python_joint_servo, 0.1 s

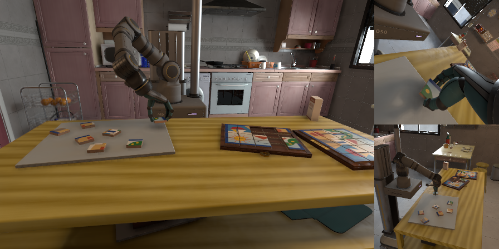R joints 70 45 62 103 -5 70 -111, 400 -46 866, 0 1 -100, -24 97 1, 41, tips 13 12 105, 18 65 105, 3 65 105. Torso joints 489. Base. Camera 1123 -36 1095, -93 12 -33, 12 99 2
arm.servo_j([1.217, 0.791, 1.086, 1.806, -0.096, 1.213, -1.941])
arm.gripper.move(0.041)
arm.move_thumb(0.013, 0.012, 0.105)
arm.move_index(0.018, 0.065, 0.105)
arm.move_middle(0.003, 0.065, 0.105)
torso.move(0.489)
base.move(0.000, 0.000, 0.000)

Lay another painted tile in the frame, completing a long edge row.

arm.servo_j([1.106, 0.767, 1.073, 1.743, -0.002, 1.074, -1.709])
arm.gripper.move(0.026)
arm.move_thumb(0.013, 0.017, 0.104)
arm.move_index(0.018, 0.061, 0.104)
arm.move_middle(0.003, 0.064, 0.105)
